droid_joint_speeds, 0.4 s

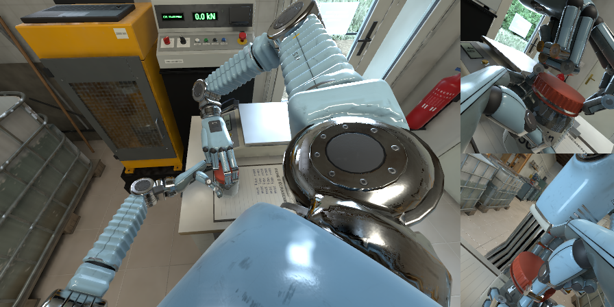R joints 80 76 -111 89 149 -92 -139, 285 -284 148, -17 11 -98, -80 57 20, 74, tips 17 46 129, 26 136 128, 7 137 127, -9 62 67, -20 61 59. L joints 43 0 -56 56 121 -61 -27, 284 -277 89, -91 -24 -34, -22 97 -9, 79, tips 15 -40 128, 24 -136 129, 6 -134 128, -12 -131 123, -28 -134 107. Torso joints 498. Camera 74 -59 583, 42 -49 -76, -76 -65 0

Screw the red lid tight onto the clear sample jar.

[-0.14, 0.32, 0.04, 0.11, 0.27, 0.30, 0.21, 0.45, 0.000, 0.005, -0.003, 0.000, -0.006, -0.003, 0.000, -0.006, -0.002, 0.000, -0.001, -0.012, -0.002, 0.001, -0.008, 0.00, 0.00, 0.00, 0.01, 0.00, 0.00, 0.01, 0.41, 0.000, 0.000, 0.000, 0.000, 0.000, 0.000, 0.000, 0.000, 0.000, 0.000, 0.000, 0.000, 0.000, 0.000, 0.000, -0.002]
